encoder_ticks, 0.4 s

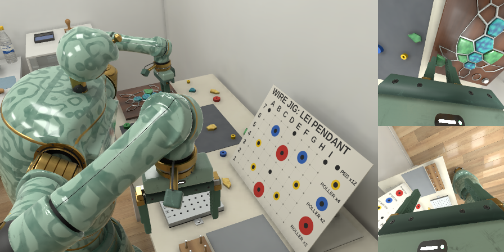R joints 167 68 -117 101 -129 156 -137, 418 -399 314, 0 1 -100, -97 -26 -1, 110. L joints 95 117 -82 130 124 -102 73, 294 495 63, 2 0 -100, -46 89 -1, 24. Torso joints 191. Base. Camera 473 -843 812, -6 83 -56, 100 3 -5
3950,2822,717,3198,584,3820,484,110,3125,3377,1118,3528,3462,885,2878,24,191,0,0,2048

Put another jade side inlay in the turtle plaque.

3952,2821,717,3197,584,3822,482,110,3090,3617,1085,3613,3441,972,3198,15,190,0,0,2048
